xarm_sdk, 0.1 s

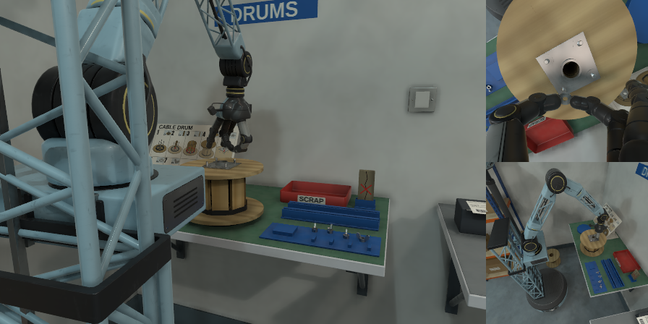R 709 13 1037, 4 6 -100, 58 81 7, 13, tips 0 -21 158, 30 107 169, 0 15 160, -30 108 170. Base. Camera -392 -371 1231, 93 30 -20, 30 -95 -1
arm.set_servo_cartesian([708.6, 12.6, 1036.5, 175.8, 0.1, 144.3])
arm.set_gripper_position(73)
arm.move_thumb(0.0, -21.4, 158.1)
arm.move_index(30.3, 107.5, 169.4)
arm.move_middle(0.0, 14.9, 160.0)
arm.move_ring(-30.3, 108.4, 169.6)
base.move(0.0, 0.0, 0.0)

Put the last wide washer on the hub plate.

arm.set_servo_cartesian([708.3, 11.7, 1027.3, 175.8, 0.1, 144.4])
arm.set_gripper_position(1)
arm.move_thumb(0.0, -18.2, 156.7)
arm.move_index(30.3, 107.5, 169.3)
arm.move_middle(0.0, 9.9, 157.8)
arm.move_ring(-30.3, 108.3, 169.7)
base.move(-0.1, 0.0, 0.0)
